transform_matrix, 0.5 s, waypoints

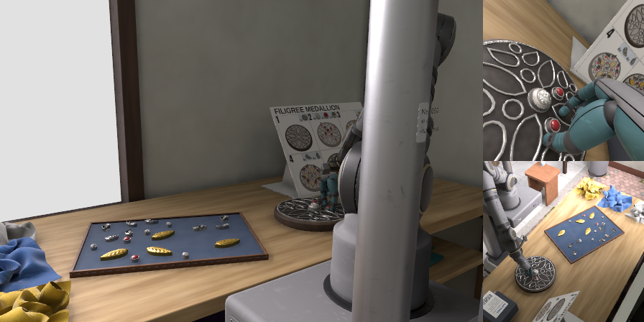R 443 -306 37, 2 -1 -100, 94 -34 2, 17, tips 12 20 105, 12 63 105, 6 36 62. Base. Camera -282 471 373, 80 -56 -21, -57 -82 0
matrix: 0.345 0.938 0.018 0.443 0.939 -0.345 -0.006 -0.306 0.001 0.019 -1.000 0.037; gripper: 0.017; thumb: 0.012 0.020 0.105; index: 0.012 0.063 0.105; middle: 0.006 0.036 0.062
base: 0.000 0.000 0.000

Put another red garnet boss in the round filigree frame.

matrix: 0.320 0.947 0.019 0.447 0.947 -0.320 -0.005 -0.291 0.001 0.020 -1.000 0.062; gripper: 0.015; thumb: 0.013 0.020 0.105; index: 0.012 0.059 0.105; middle: 0.006 0.036 0.061
